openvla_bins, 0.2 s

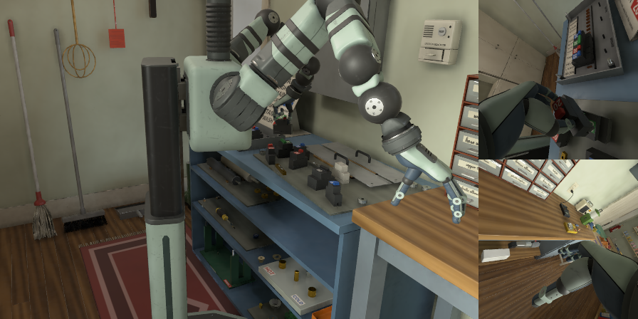R 326 83 727, -1 94 33, 88 17 -45, 81, tips 13 -10 103, 18 89 104, 3 90 105, -11 90 102. L 175 -156 1679, 7 95 30, 94 4 -35, 24, tips 12 -14 104, 13 -64 105, 5 -37 53, -9 -35 47. Base. Camera 566, 1 -94 -33

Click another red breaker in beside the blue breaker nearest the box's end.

128 128 128 128 128 128 255 128 128 128 128 128 128 128 128 128 128 128 128 102 116 164 128 74 107 27 128 128 128 128 128 128 128 128 128 128 128 128 128 128 128
